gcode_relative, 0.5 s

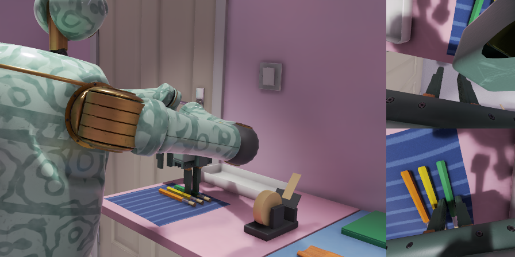R 522 1 20, 0 0 -100, 100 -1 0, 19. L 542 152 61, 0 1 -100, -100 -2 0, 28. Base. Camera -295 -891 414, 66 73 -18, 74 -67 3

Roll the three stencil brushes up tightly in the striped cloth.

T1 G91 G1 X6.4 Y-37.1 Z18.4 A0.0 B0.0 C0.0 S24.8
T2 G91 G1 X-0.4 Y-31.3 Z-18.1
